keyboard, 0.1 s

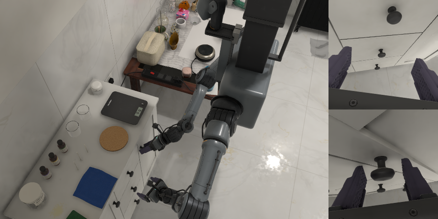R -132 1591 854, -79 60 -7, 31 51 81, 56. L -109 1545 609, -60 64 48, 63 0 78, 94. Base. Camera 1784, -1 82 58, 100 1 0

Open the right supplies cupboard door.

-
